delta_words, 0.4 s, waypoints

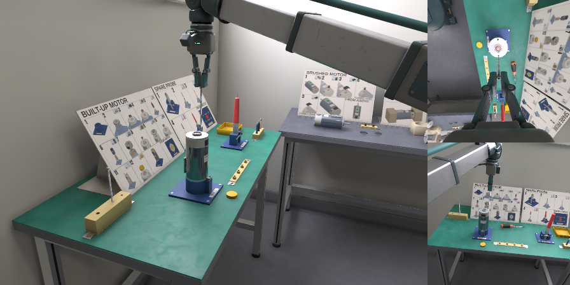R -34 148 904, 0 100 0, -93 -1 35, 8. Base. Camera 500, 1 35 94, 100 -2 0

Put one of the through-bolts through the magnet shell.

R down 12 tipaway 0 close 8 B500500500
